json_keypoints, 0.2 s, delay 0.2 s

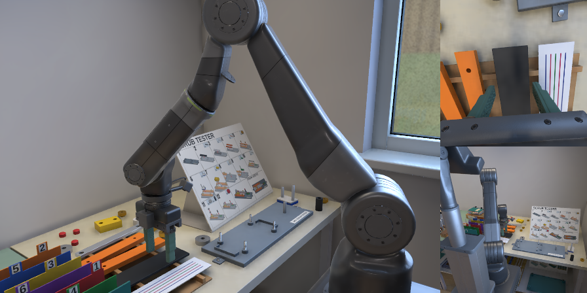R 513 111 46, 0 0 -100, -100 7 0, 62. Base. Camera -115 690 508, 59 -77 -24, -80 -61 -1
{"arm": {"points": [513.4, 111.0, 166.3, 554.0, 107.8, 46.1, 471.9, 113.2, 46.4]}, "base": [0.0, 0.0, 0.000]}

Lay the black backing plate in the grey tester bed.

{"arm": {"points": [513.0, 111.1, 150.0, 553.7, 108.1, 29.9, 471.6, 113.6, 30.1]}, "base": [0.1, 0.1, 0.000]}
